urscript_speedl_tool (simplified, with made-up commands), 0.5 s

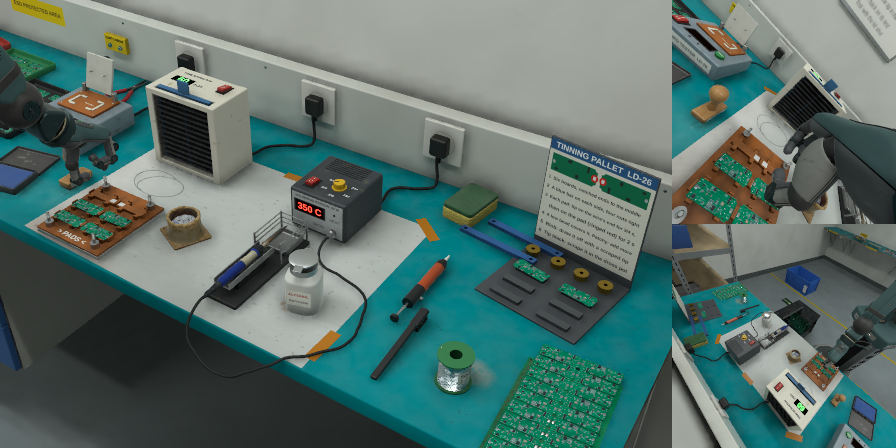R -426 819 1247, 5 100 2, 59 -4 80, 14, tips 17 26 107, 17 67 108, 6 43 73. Base. Camera 917, 0 60 80, 100 0 0

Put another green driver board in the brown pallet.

speedl(in_tool([-0.215, 0.068, -0.004, 0.01, -0.17, 0.22]), a=5)
rq_move(217)
set_thumb([0.000, 0.000, 0.000])
set_index([0.000, 0.000, 0.000])
set_middle([0.000, 0.000, 0.003])
set_base([0.000, 0.000, 0.000])
